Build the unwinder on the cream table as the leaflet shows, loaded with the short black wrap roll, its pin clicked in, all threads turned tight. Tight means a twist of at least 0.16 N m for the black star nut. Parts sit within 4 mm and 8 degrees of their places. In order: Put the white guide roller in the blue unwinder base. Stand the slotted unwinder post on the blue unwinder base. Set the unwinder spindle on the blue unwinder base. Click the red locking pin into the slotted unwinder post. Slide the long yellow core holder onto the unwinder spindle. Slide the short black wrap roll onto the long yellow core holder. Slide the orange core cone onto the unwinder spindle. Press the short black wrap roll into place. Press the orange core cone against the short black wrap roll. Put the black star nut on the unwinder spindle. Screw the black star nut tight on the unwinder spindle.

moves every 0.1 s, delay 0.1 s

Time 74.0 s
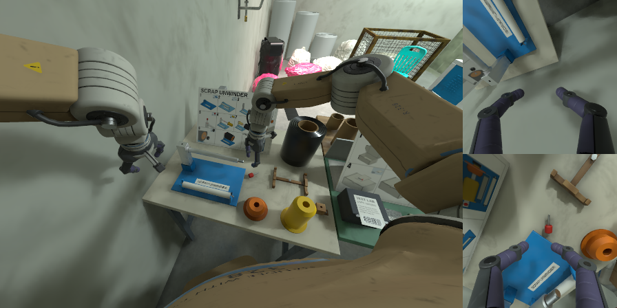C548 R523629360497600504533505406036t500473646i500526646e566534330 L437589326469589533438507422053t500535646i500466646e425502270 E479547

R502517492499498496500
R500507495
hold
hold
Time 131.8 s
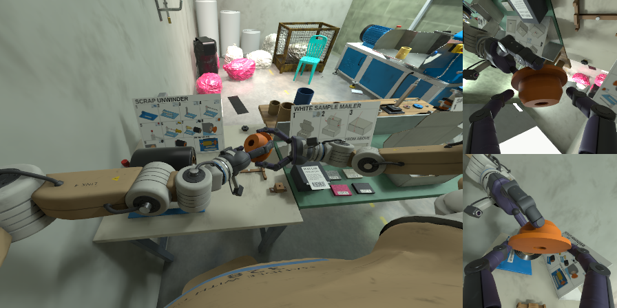C548 R524583336400497509509460591090t500446646i500553646e627550295 L517580332558528577426556536088t500553646i500448646e418554276 E479547

L483491477
L485492480
L489494485e490495497
L494496491
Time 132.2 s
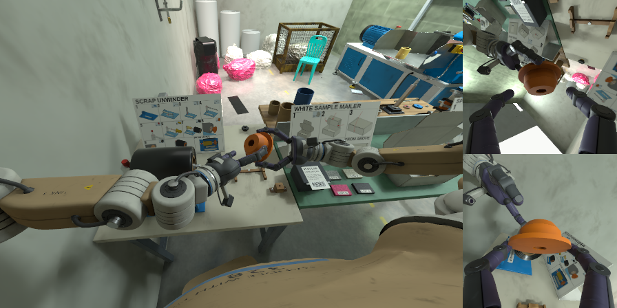C548 R524583336400497509509460591090t500446646i500553646e627550295 L511577324558528577426556536088t500553646i500448646e411553274 E479547

hold
hold
hold
R490505502500501495500 L496487505499501501500
R480512505501503490500 L492474511498501503500
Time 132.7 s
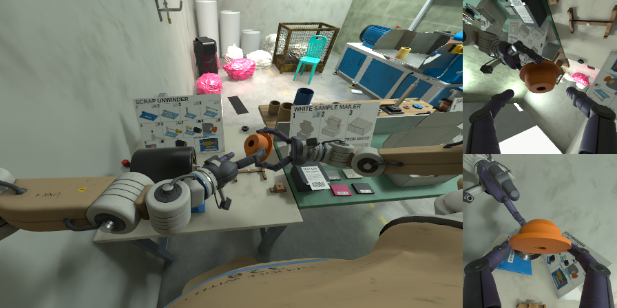C548 R524584336400497509509460591090t500446646i500553646e627550295 L510577323558528577426556536088t500553646i500448646e409552273 E479547

R472518508501504487500e488505516 L488463518496501505500
R468522508501505484500 L486457521495502506500
R468524508501505482500 L485454523493502508500
R468525506501505481500 L485453524492502510500
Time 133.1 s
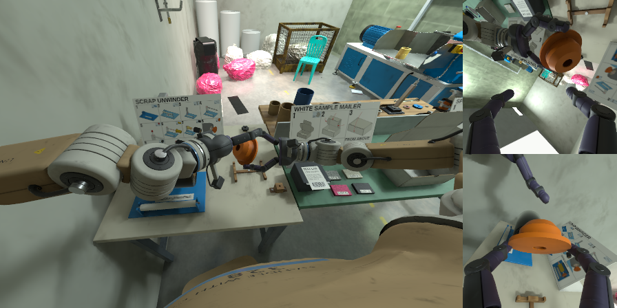C548 R513592340402514514507458591090t500446646i500553646e623552301 L507563330558534574424554535088t500553646i500448646e408539274 E479547

R470524505501505482500 L484456524491502512500e513446496
R470525505501505482500 L482460523490502513500e519447494
R470525505501505482500 L477471520490501514500e521457494
R469524504501505481500 L472484517490500515500
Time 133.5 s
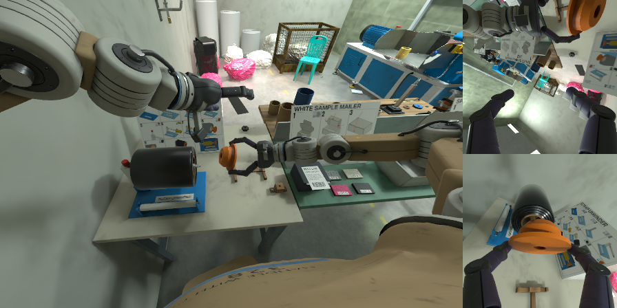C548 R501604343410538521502456590090t500446646i500553646e613556310 L500546341554552567417546532088t500553646i500448646e413517273 E479547

R470522504501504482500 L466501514490499515500
R471519503501504483500 L463511510491499513500
R477514502501503487500e460497520 L468514506494499510500
R483509501501502490500 L476511503496499507500
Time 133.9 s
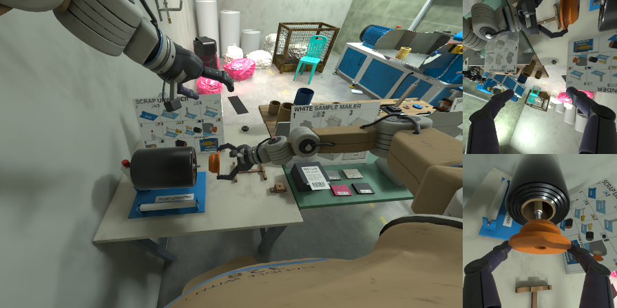C548 R489615345423559526496455589090t500446646i500552646e596558320 L486545347541570558409532526088t500553646i500448646e419507271 E479547

R491504500501501494500 L488506500
R496501499 L496502499
hold
L499499498
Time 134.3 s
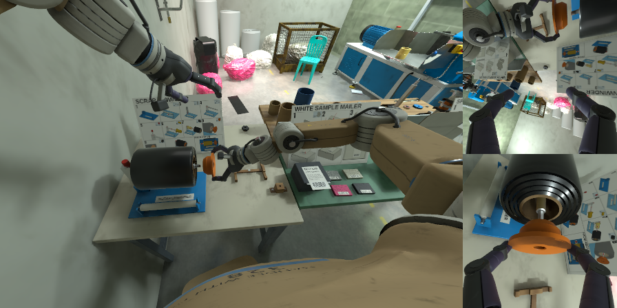C548 R484618346430565528493454589090t500446646i500552646e588557324 L480549349537575555407528524088t500553646i500448646e419507271 E479547

hold
hold
L499499498
hold
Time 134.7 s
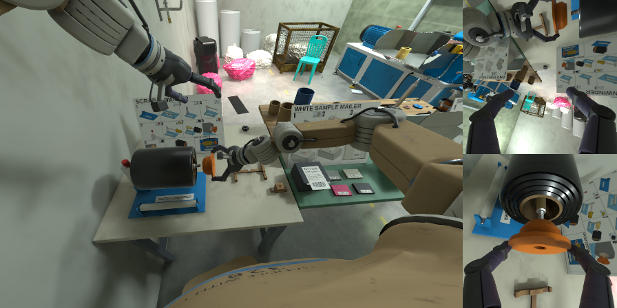C548 R484618346430565528493454589090t500446646i500552646e588557324 L480549349536575556407527524088t500553646i500448646e419507271 E479547

hold
hold
hold
L499499497
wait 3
R499498499500499502500
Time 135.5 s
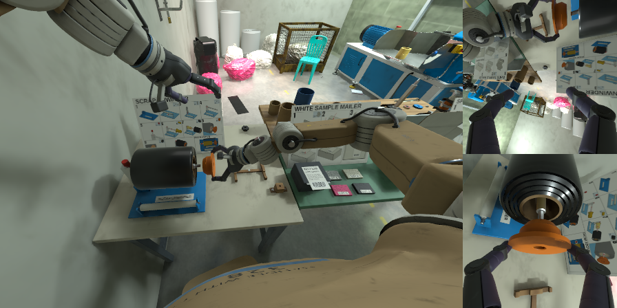C548 R484618346430565528493454589090t500446646i500552646e588557324 L480549348536575556407527524088t500553646i500448646e419507271 E479547

R498499499500497504500
R497499499500496505500
R494499499500497505500
R486498498
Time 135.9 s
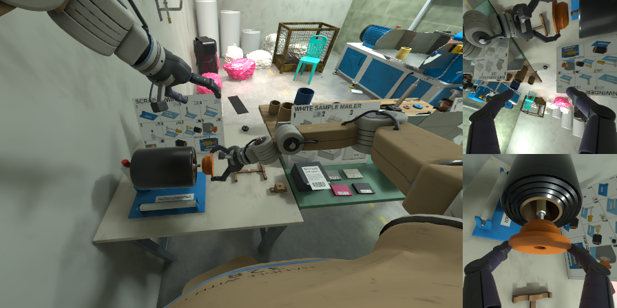C548 R483618346425562525492454589090t500446646i500552646e589558323 L480549348536575556407527524088t500553646i500448646e419507271 E479547

R480497497
R479497496
R481498497
R481498497
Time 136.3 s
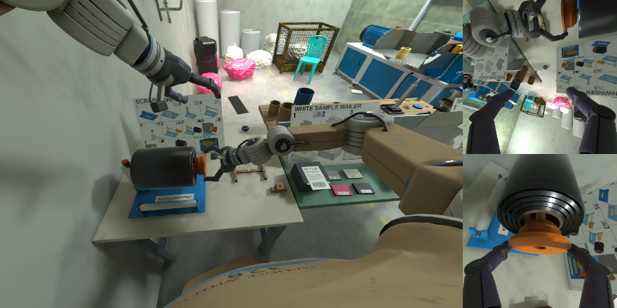C548 R476618345424561525492454588090t500446646i500552646e584560324 L480549348536575556407527524088t500553646i500448646e419507271 E479547

R481497497500500500500
R482497497
R483497497
R490498498
